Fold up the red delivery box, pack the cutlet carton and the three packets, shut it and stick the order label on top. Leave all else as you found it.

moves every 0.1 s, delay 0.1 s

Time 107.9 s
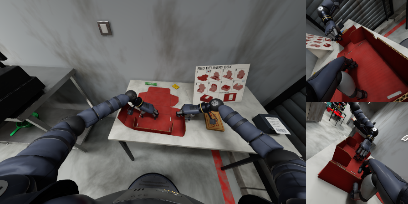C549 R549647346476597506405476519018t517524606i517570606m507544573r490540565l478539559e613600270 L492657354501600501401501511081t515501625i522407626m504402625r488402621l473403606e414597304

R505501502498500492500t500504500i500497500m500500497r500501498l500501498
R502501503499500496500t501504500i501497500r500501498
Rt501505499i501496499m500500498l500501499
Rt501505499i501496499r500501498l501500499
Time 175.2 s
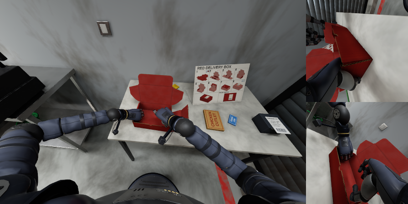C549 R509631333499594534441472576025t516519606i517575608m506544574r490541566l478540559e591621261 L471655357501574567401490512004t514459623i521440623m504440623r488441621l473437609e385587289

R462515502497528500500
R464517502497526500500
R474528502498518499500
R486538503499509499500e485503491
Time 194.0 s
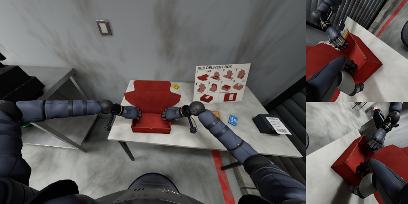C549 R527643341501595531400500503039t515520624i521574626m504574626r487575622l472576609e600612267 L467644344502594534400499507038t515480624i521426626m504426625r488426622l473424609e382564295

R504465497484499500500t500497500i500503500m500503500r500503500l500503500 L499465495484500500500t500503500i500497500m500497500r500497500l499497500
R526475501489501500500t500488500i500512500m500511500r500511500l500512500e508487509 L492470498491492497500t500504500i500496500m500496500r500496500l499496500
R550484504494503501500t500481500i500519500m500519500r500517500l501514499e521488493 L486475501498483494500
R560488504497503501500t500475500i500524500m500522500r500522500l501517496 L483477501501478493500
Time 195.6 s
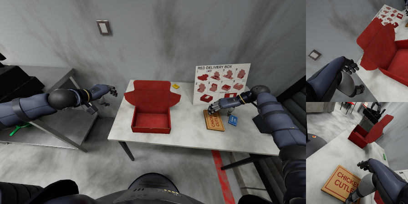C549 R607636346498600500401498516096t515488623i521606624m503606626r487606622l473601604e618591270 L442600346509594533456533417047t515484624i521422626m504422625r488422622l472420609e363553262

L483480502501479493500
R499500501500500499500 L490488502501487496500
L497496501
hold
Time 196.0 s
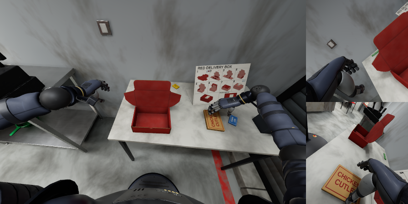C549 R607636346500600500401500516096t515488623i521606624m503606626r487606622l473601604e618591270 L436593347508593536480537409047t515484624i521422626m504422625r488422622l472420609e363552259

hold
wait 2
R499499499 L501500499
hold
R500499499
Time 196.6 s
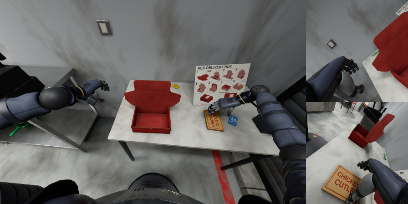C549 R607636346500600500401500516096t515488623i521606624m503606626r487606622l473601604e619591270 L436593347508593536480537409047t515484624i521422626m504422625r488422622l472420609e363552259

hold
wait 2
Rt500499500i500501500
Rt500493497i500508496m500505497r500503499l499503498
Rt500485492i500515491m500512492r500509495l499506497
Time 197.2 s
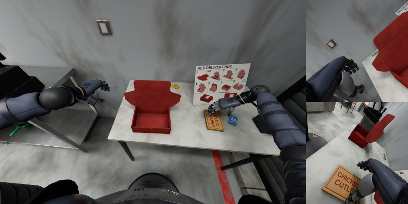C549 R607636346500600500401500516096t515488623i521606624m503606626r487606622l473602604e619591269 L436593347508593536480537409047t515484624i521422626m504422625r488422622l472420609e363552259

Rt501481488i500521486m501520487r501513492l498515490
Rt499483487i500519485m501519486r500520485l498518486
Rt499490491m500513490r500515488l498517484
Rt500496495
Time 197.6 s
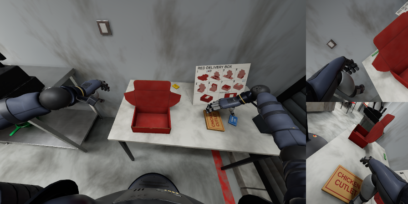C549 R607636346500600500401500516096t515467610i521627610m504627611r487624610l471616593e619591269 L436593347508593536480537409047t515484624i521422626m504422625r488422622l472420609e363552259

Rt501498497m500502498r500504496l499506493
hold
R500509499t500507507i500493506m500491508r500496504l501495505
R501527498i500499500m500499500r500494505l501497503
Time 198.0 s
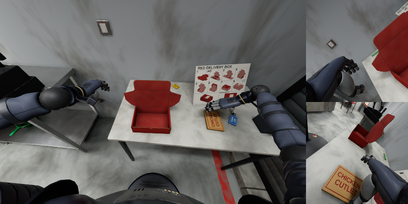C549 R607636346500600500401500516096t515464606i521629607m504630608r487630604l470623586e619591269 L436593347508593536480537409047t515484624i521422626m504422625r488422622l472420609e363552259

R501537498t500505503i500497502m500499500r500494505l501498502
R500537499t500501501i500495504m500495504r500495504l500499501
R500531500t500501501i500496504m500496504r500496504
R500523500i500496504m500495504r500497503
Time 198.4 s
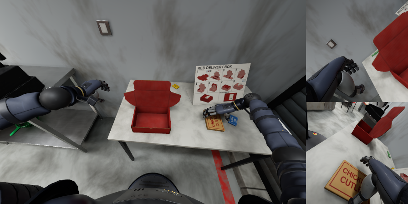C549 R607651345499600499401499516096t515470612i521624612m504625613r487623611l472617593e616595270 L436593347508593536480537409047t515484624i521422626m504422625r488422622l472420609e363552259

R500514500t500507505i500490507m500490507r500490507l500493506
R500508499t500510506i500487509m500488509r500487508l500489509
Rt500510505i500487508m500488507r500487507l500489508
R500501500t500507504i500490505m500488505r500494503
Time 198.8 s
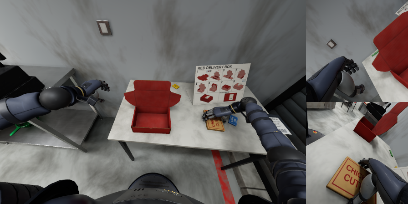C549 R607657345499600500401500516096t515478618i521613621m504614622r487611619l472607600e613597271 L436593347508593536480537409047t515484624i521422626m504422625r488422622l472420609e363552259

Rt500506503i500496502m500494502r500495501l500497502
Rt500500501i500499500m500496501
Rt500499498i500496501m500501500r500496501l500498501
Rt500505500i500492502m500499500
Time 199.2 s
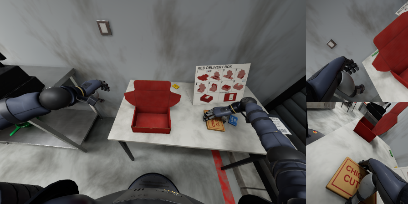C549 R607657345499600500401499516096t515480620i521609623m504606625r487606621l472603603e613597271 L436593347508593536480537409047t515484624i521422626m504422625r488422622l472420609e363552259

Rt500513503i500491503m500498500r500497501
R500497500t500514504m500497501
R500491500t500513504i500491504m500494502l500499501
R500480500t499513503i499488504m500493501r500497501l500498501
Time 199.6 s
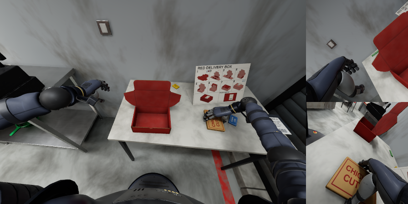C549 R607656345499600499401499516096t516485621i521608623m504606625r487605621l472601604e613597271 L436593347508593536480537409047t515484624i521422626m504422625r488422622l472420609e363552259

R500467500i499486504
R500457500t498512502
R500453500i500486504
R488460498500505500500e512490490
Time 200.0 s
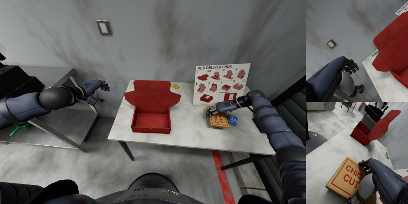C549 R607641345500600500401500516096t516485621i521608623m504605625r487605622l473597606e617594269 L436593347508593536480537409047t515484624i521422626m504422625r488422622l472420609e363552259

R465475493500514500500e512500476
R448485488500519500500t497512502r501497501
R444487486500521501500
R443487487500521501500
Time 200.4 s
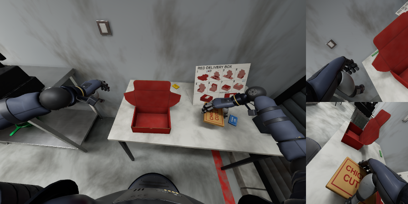C549 R591631342500600500407501537096t516485621i521608623m504605625r488605622l473597606e621593261 L436593347508593536480537409047t515484624i521422626m504422625r488422622l472420609e363552259

R443488488500521501500
R444488488500521501500
R444487487500521501500
R444489489500521500500
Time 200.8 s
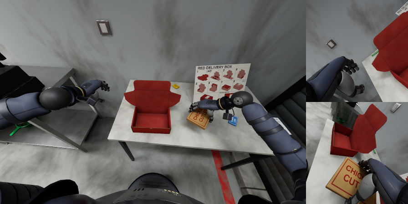C549 R566626336500600499423500564096t515485621i521608623m504605625r488605622l473597606e622596255 L436593347508593536480537409047t515484624i521422626m504422625r488422622l472420609e363552259

R443494493500521500500
R443498499500521501500e462530524
R443503504500521501500
R443507507500521500500
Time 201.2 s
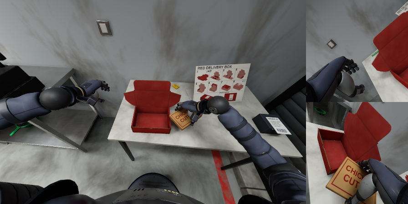C549 R541625334499600499448500585096t515485621i521608623m504605625r488605622l473597606e610606262 L436593347508593536480537409047t515484624i521422626m504422625r488422622l472420609e363552259

R443508508500521500500
R443507508500522500500
R443507507500521500500
R443507507501521499500e442503524
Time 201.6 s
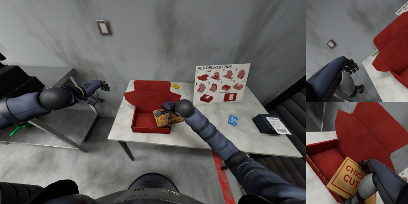C549 R516628338499600499478501598096t515485621i521608623m504605625r488605622l472598606e585617274 L436593347508593536480537409047t515484624i521422626m504422625r488422622l472420609e363552259

R444508507501521499500e445496525
R458505506501516500500e456496516
R480501502500508500500
R497499500
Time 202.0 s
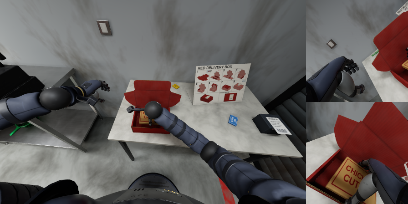C549 R496631340500600500504500600096t515485621i521608623m504605625r488605622l472598606e562617283 L436593347508593536480537409047t515484624i521422626m504422625r488422622l472420609e363552258

Rt497512502r500497501
hold
hold
R498505507
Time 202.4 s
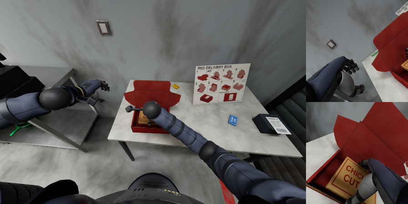C549 R495631340500600499505501600096t515485621i521608623m504605625r488606622l472598606e560617283 L436593347508593536480537409047t515484624i521422626m504422625r488422622l472420609e363552259

R498513512
R499524509
R500534502
R500536499
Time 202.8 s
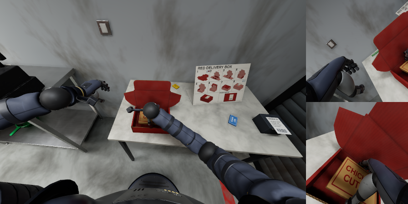C549 R495639344500600499505501600096t515485621i521608623m504605625r488606622l472598606e560618282 L436593347508593536480537409047t515484624i521422626m504422625r488422622l472420609e363552258

R500533499 L500499499
R500526499e504504493
R501518500
R501511500
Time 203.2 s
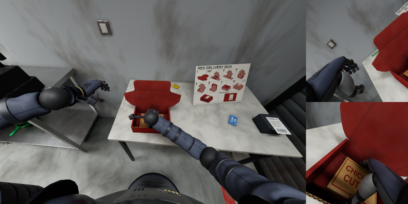C549 R495653344500600499505501600096t515485621i521608623m504605625r488606622l472598606e561621278 L436593347508593536480537409047t515484624i521422626m504422625r488422622l472420609e363552259

R500506499
R500502499
hold
R500499500
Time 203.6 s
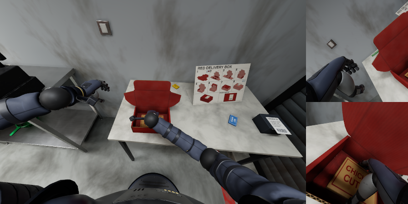C549 R495656344500600499505501600096t515485621i521608623m504605625r488606622l472598606e562621277 L436593347508593536480537409047t515484624i521422626m504422625r488422622l472420609e363552259

hold
Rt499509502i500490503m500495501r500498500
Rt500503500i500497501m500498500r500499500l500501500
Rt500499500i500501500m500501500r500501500
Rt500498499i500502499m500502500r500502499l500502499
Rt500497498i500503498m500503499r500504498l500503499
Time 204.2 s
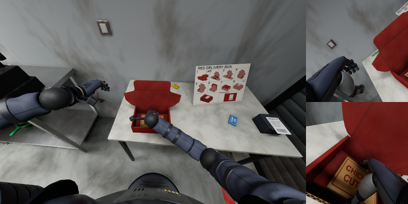C549 R495656344500600499505501600096t515483620i521610623m504607625r488607622l472599605e562621277 L436593347508593536480537409047t515484624i521422626m504422625r488422622l472420609e363552259

R500500500t499498498m500503498
Rt500498499i500503498m500503498r500503498l500502499
Rt500500501m500505497r500504498l500505497
Rl500510494
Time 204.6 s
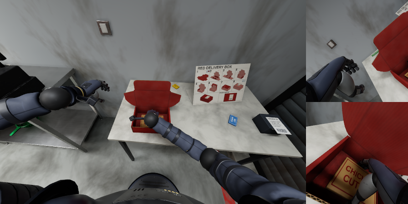C549 R495656344500600500505500600096t515480618i521612621m504610623r487610619l472601604e562621277 L436593347508593536480537409047t515484624i521422626m504422625r488422622l472420609e363552259

hold
R500497500r500501499
R500487500l499503497
R500476500
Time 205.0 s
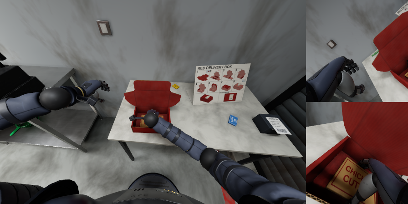C549 R495655344500600499505501600096t515481620i522613620m504613621r487613618l473609599e562621277 L436593347508593536480537409047t515484624i521422626m504422625r488422622l472420609e363552259

R500466500
R501459499
R500458494e498491514
R504464490t500504503i500495503m500496503r500497502l499496503
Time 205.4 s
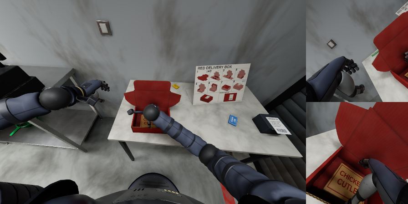C549 R495639343499600500505500600096t515481620i522613620m504614621r487614617l473608600e560619280 L436593347508593536480537409047t515484624i521422626m504422625r488422622l472420609e363552259

R526477491500503500500t500506503i500494503m500495503r500496503
R551488494500506500500t500507503i500493503m500495503
R562494494499506500500i500498501m500499500r500495503
R563494495499506500500t500507502i500498501m500499500e545499483
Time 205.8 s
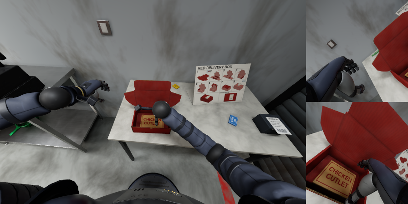C549 R510630340499600500511500599096t515487623i521606623m504609624r487610620l472604602e568618281 L436593347508593536480537409047t515484624i521422626m504422625r488422622l472420609e363552259

R562494495500507500500t500501500m500497501r500497501e545496482
R561494495500507499500t500503501m500498501e543495480
R561494495499507499500t500508502i499496501m500497501e541493478
R561494495500507500500t500498499i499500500m500499500e541490476
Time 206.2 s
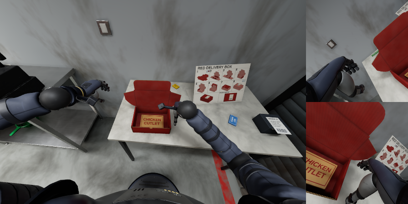C549 R537627338499600500521500598096t515491624i521605624m504607625r488606622l472604602e588617272 L436593347508593536480537409047t515484624i521422626m504422625r488422622l472420609e363552259

R562494495500507500500t500496499i500501500
R562495496500507500500
R560497499500506499500
R560501502500506499500
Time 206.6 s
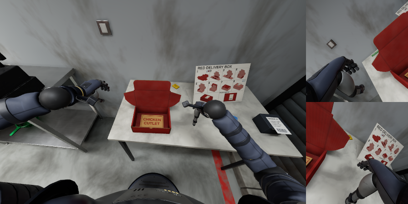C549 R564625336499600500531500595096t515489623i521606624m504606625r488606622l472604602e605612260 L436593347508593536480537409047t515484624i521422626m504422625r488422622l472420609e363552259

R560506507500507500500
R560509510500507500500
R560510512500507500500
R560510512500507500500
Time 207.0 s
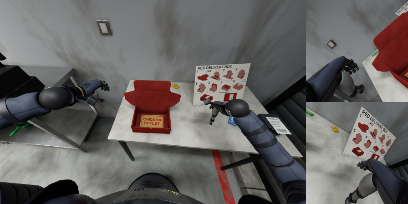C549 R591627339499600500540501592096t515489623i521605624m504606625r488606622l472604602e617605249 L436593347508593536480537409047t515484624i521422626m504422625r488422622l472420609e363552259

R560510511500507499500
R560510511500507499500e511487494
R560510511500507499500
R560510511500507499500
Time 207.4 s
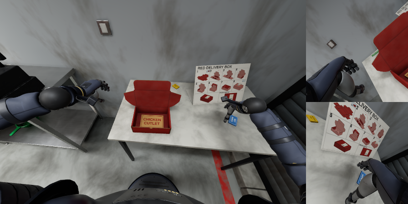C549 R617632344499600499549501587096t515489623i521605624m504606625r488606622l472604602e622599245 L436593347508593536480537409047t515484624i521422626m504422625r488422622l472420609e363552259

R559510511501506500500
R555509511501506500500
R534506506500504499500
R511502502
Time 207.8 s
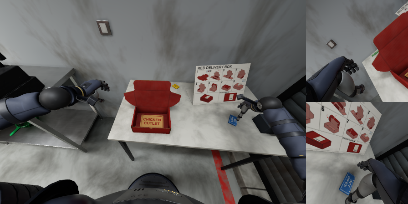C549 R642636348499600499557501582096t515489623i521605624m504606625r488606622l472604602e623596248 L436593347508593536480537409047t515484624i521422626m504422625r488422622l472420609e363552259

hold
hold
hold
hold
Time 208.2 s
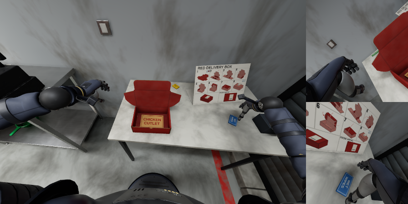C549 R643636349500600500557501582096t515489623i521605624m504606625r488606622l472604602e624596249 L436593347508593536480537409047t515484624i521422626m504422625r488422622l472420609e363552259

hold
R499501500
hold
hold
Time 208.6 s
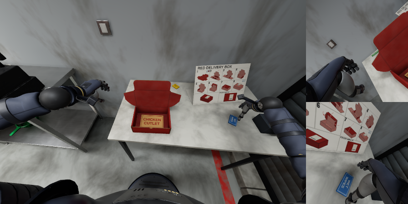C549 R643636349500600499557501582096t515489623i521605624m504606625r488606622l472604602e623596249 L436593347508593536480537409047t515484624i521422626m504422625r488422622l472420609e363552259

hold
R498517500t500498499i500501499m500501500r500501500l500501499
R496535500
R497539500m500501500
R499534500i500503499
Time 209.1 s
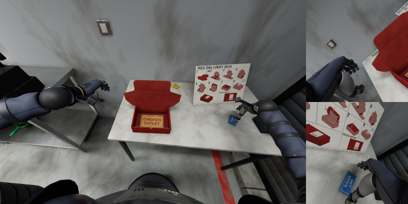C549 R642644349500600499557501582096t515487623i521603625m504606625r487607622l472603603e621599248 L436593347508593536480537409047t515484624i521422626m504422625r488422622l472420609e363552259

R500527500
R500519500t500508502i500497500m500496500r500495500l500495502
R500510500t500516502i500488501m500489500r500488500l500495503
R500505499m500487500r500488500l500495503
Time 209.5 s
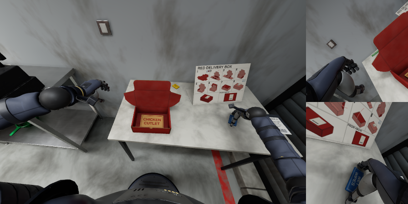C549 R642656349500600499557501582096t515488623i521604625m504606625r488606622l473600605e618603249 L436593347508593536480537409047t515484624i521422626m504422625r488422622l472420609e363552259

R500502499i500492499m500489501r500490500l500497501
Rt500498500i500504500m500502501r500499500l500501500
Rt500503501i500501502m500503501
Rt500510502i500499501m500502500
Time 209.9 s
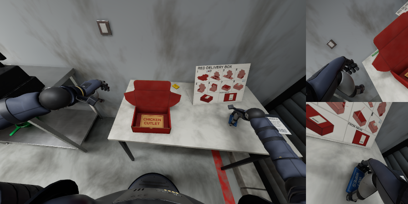C549 R642657349500600500557500582084t515497625i521595626m504596625r487595622l473592608e618604249 L436593347508593536480537409047t515484624i521422626m504422625r488422622l472420609e363552259

Rt500510502i500496501m500501500r500499500
Rt500509501i500496500m500498500r500498500l499500500
R500501500i500495500m500497500
R500496500r500497500
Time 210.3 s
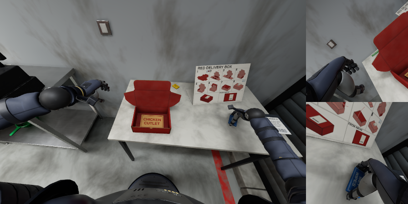C549 R642657349500600500557500582083t515499626i521597627m504597625r487596621l473595607e618604249 L436593347508593536480537409047t515484624i521422626m504422625r488422622l472420609e363552259

R500489500t499509501m500496501
R500475501l500501500
R500463500r500497500
R501455500m500497500
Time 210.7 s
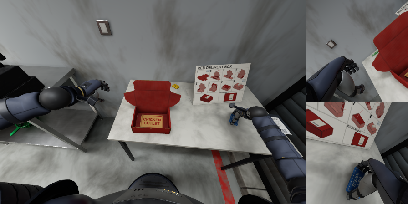C549 R641652349500600499557501582082t515499626i521596626m504596626r487596621l472593608e619602248 L436593347508593536480537409047t515484624i521422626m504422625r488422622l472420609e363552258

R496455499i500496501
R475468496500497500500e507490496
R452484492500495500500e502499492
R441492489500494501500
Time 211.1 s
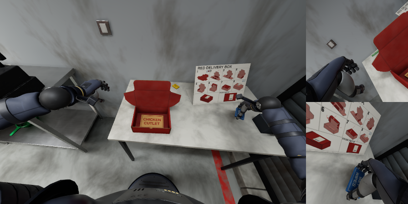C549 R637634348500600500556500583082t515499626i521596626m504596626r487596621l472594607e623597247 L436593347508593536480537409047t515484624i521422626m504422625r488422622l472420609e363552259

R440492489500494501500
R440491490499494500500
R440492490499494500500
R441491491500493501500
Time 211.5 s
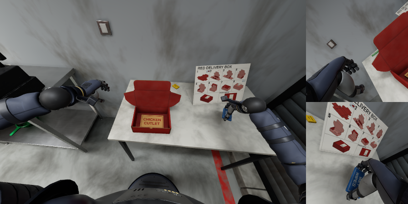C549 R611630343500600500549500587082t515499626i521596626m504596626r487596621l472594607e621600246 L436593347508593536480537409047t515484624i521422626m504422625r488422622l472420609e363552259

R441491490500493501500
R440491490500494501500
R440491490500494500500
R441491490499494500500
